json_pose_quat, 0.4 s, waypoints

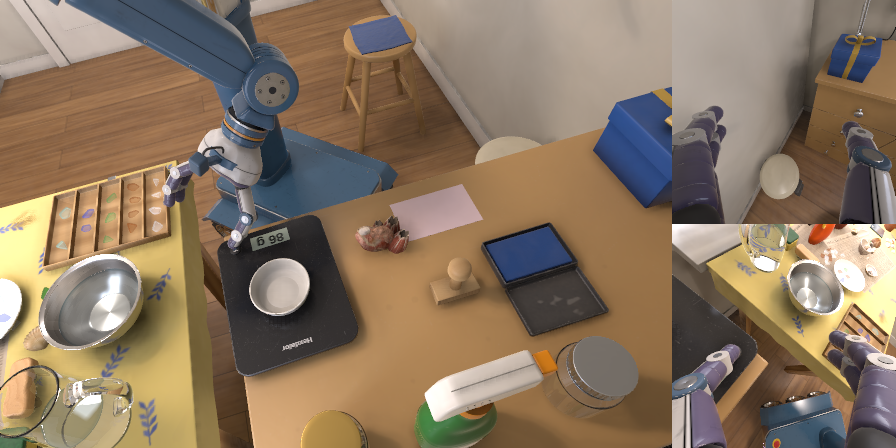R 330 -540 61, -32 -59 -75, -94 8 33, 99, tips 0 -59 146, 12 57 146, -12 57 146. L 630 230 187, 82 -20 -53, -31 -94 -11, 126, tips 0 75 145, 12 -74 147, -12 -74 147. Camera 731 -732 556, -35 44 -82, 87 49 -11
{"right": {"position": [0.330, -0.540, 0.061], "rotation": [0.343, 0.670, -0.651, 0.097], "gripper": 0.099, "thumb": [0.000, -0.059, 0.146], "index": [0.012, 0.057, 0.146], "middle": [-0.012, 0.057, 0.146]}, "left": {"position": [0.630, 0.230, 0.187], "rotation": [0.026, 0.859, -0.165, 0.484], "gripper": 0.126, "thumb": [0.000, 0.075, 0.145], "index": [0.012, -0.074, 0.147], "middle": [-0.012, -0.074, 0.147]}}

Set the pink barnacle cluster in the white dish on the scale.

{"right": {"position": [0.329, -0.540, 0.071], "rotation": [0.345, 0.670, -0.650, 0.096], "gripper": 0.098, "thumb": [0.000, -0.058, 0.146]}, "left": {"position": [0.629, 0.229, 0.188], "rotation": [0.026, 0.859, -0.164, 0.485]}}
